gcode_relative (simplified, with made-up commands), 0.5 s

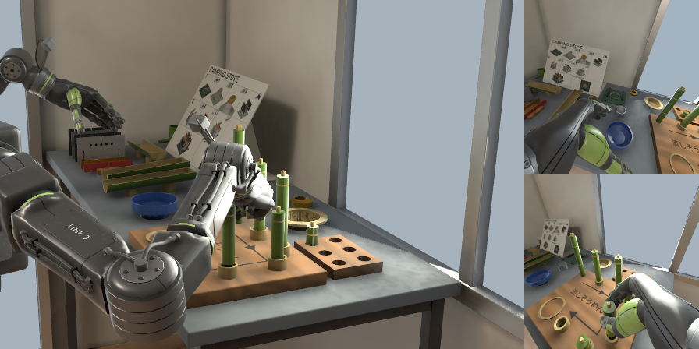R 424 -249 152, 6 64 -77, 100 0 8, 18, tips 15 28 125, 21 61 126, 4 61 126, -10 40 66, -21 39 59. L 449 249 217, 17 -68 -71, -97 -25 1, 96, tips 15 12 123, 21 -106 124, 4 -106 125, -13 -107 122, -28 -104 102. Base. Camera -388 -1268 582, 63 73 -27, 76 -65 2

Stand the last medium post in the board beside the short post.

T1 G91 G1 X-0.2 Y-0.3 Z-8.6 A0.0 B0.0 C0.0 S4.3
T1 M100 (thumb) -0.6 -2.0 -0.1
T1 M100 (index) 2.2 7.4 0.9
T1 M100 (middle) -0.7 6.2 0.9
